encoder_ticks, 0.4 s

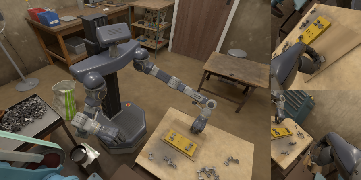R joints 85 37 -34 126 82 -93 -20, 387 -301 714, 42 21 -88, 79 39 47, 11, tips 15 29 124, 15 65 125, 6 44 74, -10 41 66, -21 39 59. L joints 20 67 -52 26 81 -86 -95, 613 202 469, 0 5 -100, 4 100 5, 7, tips 15 -36 123, 23 -56 125, 6 -61 125, -9 -41 59, -21 -38 54. Torso joints 205. Base. Camera 712 -522 1424, -51 53 -67, 73 68 -2
3015,2465,1660,3483,2983,993,1824,11,15,29,124,15,65,125,6,44,74,-10,41,66,-21,39,59,2277,2814,1459,2340,2970,1065,964,7,15,-36,123,23,-56,125,6,-61,125,-9,-41,59,-21,-38,54,205,0,0,2048

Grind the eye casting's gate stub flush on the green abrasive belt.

3015,2464,1660,3482,2982,994,1823,11,14,28,124,15,65,125,6,43,75,-10,41,66,-21,39,59,2304,2821,1464,2411,2964,1034,1020,0,18,-58,114,22,-50,122,5,-48,119,-9,-41,58,-20,-38,54,205,0,0,2048
